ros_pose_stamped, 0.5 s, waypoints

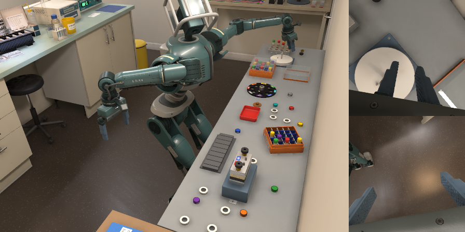R 57 -590 191, 0 0 -100, 0 -100 0, 110. L 342 741 107, 22 24 -95, 73 -68 0, 29. Base. Camera 851 -1288 915, -49 68 -55, 83 56 -5
right_pose: {position: {x: 0.0570, y: -0.5902, z: 0.1913}, orientation: {x: -1.000, y: 0.000, z: 0.000, w: 0.000}}
right_gripper: {position: 0.1100}
left_pose: {position: {x: 0.3420, y: 0.7413, z: 0.1073}, orientation: {x: -0.904, y: -0.395, z: -0.149, w: 0.066}}
left_gripper: {position: 0.0290}
base: {forward: 0.0000, left: 0.0000, turn_left: 0.000}

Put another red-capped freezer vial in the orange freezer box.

right_pose: {position: {x: 0.0573, y: -0.5895, z: 0.1918}, orientation: {x: -1.000, y: 0.000, z: 0.000, w: 0.000}}
left_pose: {position: {x: 0.3424, y: 0.7418, z: 0.1065}, orientation: {x: -0.904, y: -0.395, z: -0.149, w: 0.066}}
base: {forward: -0.0027, left: 0.0764, turn_left: 0.071}
